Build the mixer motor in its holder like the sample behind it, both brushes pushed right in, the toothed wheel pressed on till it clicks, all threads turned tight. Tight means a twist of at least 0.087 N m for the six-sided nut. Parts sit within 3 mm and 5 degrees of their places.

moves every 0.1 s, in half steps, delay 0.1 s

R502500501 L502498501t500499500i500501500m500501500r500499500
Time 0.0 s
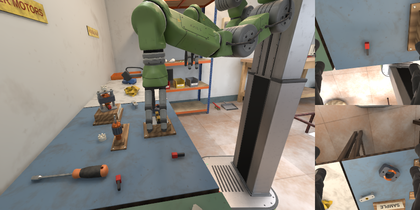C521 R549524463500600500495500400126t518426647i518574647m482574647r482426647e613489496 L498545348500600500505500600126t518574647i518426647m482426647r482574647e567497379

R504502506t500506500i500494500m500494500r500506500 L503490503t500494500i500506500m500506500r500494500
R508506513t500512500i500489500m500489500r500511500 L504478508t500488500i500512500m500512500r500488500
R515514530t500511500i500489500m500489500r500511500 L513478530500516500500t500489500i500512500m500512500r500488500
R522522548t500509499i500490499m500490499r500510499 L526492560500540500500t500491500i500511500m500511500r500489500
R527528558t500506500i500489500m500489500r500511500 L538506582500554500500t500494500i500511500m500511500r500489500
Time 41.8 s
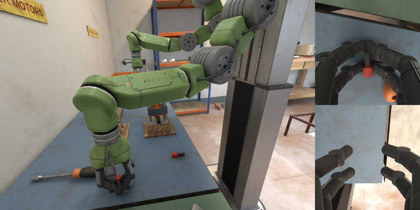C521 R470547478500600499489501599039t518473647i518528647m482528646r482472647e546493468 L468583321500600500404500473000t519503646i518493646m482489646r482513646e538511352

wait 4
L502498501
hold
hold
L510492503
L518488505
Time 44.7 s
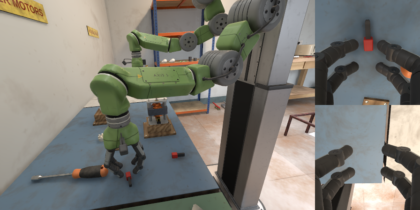C521 R470547477500600500489500599039t518473647i518528647m482528646r482472647e546493468 L472579333500600499404500473025t519520646i518480647m482479646r482521646e545514358

hold
hold
hold
Rt500499500
Rt500493502i500507502m500507502r500493502
Rt500478504i500522504m500522504r500478504
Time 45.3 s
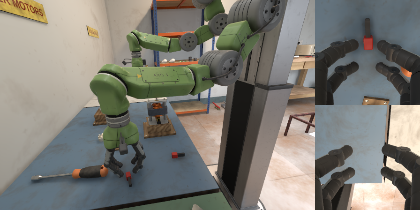C521 R470547477500600500489500599042t518471647i518529647m482529647r482471647e546493468 L472579333500600500404500473025t519520646i518480647m482479646r482521646e545514358

Rt500464502i500536502m500536502r500464502
Rt500465498i500538498m500538498r500462498
Rt500475496i500526496m500526496r500474496
hold
hold
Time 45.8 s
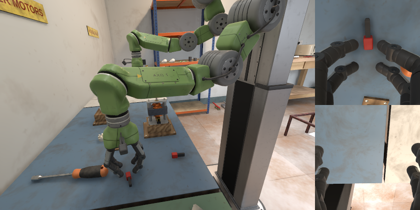C521 R470547477500600500489500599126t518427647i518572647m482572647r482428648e546493468 L472579333500600500404500473025t519520646i518480647m482479646r482521646e545514358

Rr500498499
hold
Rt500508500i500496500m500495500r500504500 L502502501500496500500
Rt500512500i500490500m500490500r500510500 L500506500502488501500
Rt500511500i500489500m500489500r500511500 L498512499501488503500t500496500i500505500m500504500r500495500
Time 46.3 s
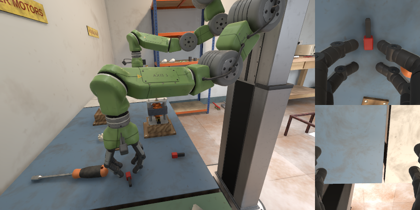C521 R470547477500600500489500599119t518433647i518569647m482568647r482431647e546493468 L472580333500600500405500469025t519520646i518480647m482479646r482521646e545514357

Rt500508499i500490499m500489499r500510499 L500516500499494502500
Rt500506499i500490499m500489499r500510499 L502516501500498500500t500496500i500506500m500504500
Rt500505500i500490500m500489500r500511500 Lt500496500i500506500m500504500r500495500
Rt500505500i500488500m500488500r500512500 L503502499t500496500i500505500m500504500r500495500
Rt500506500i500488499m500487497r500512499 Lt500496500i500505500m500504500r500495500
